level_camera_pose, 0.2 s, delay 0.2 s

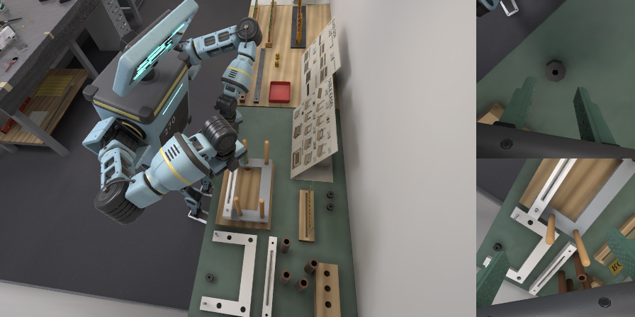R -95 712 385, 0 100 0, 76 0 65, 110. L -123 998 758, 0 100 0, 87 0 49, 44. Base. Camera 1084, -8 85 52, 100 9 0
R476678346500600500576500565110 L469750439500600500587500549044 B500500500

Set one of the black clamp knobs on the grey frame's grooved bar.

L469761439500600500587500549044
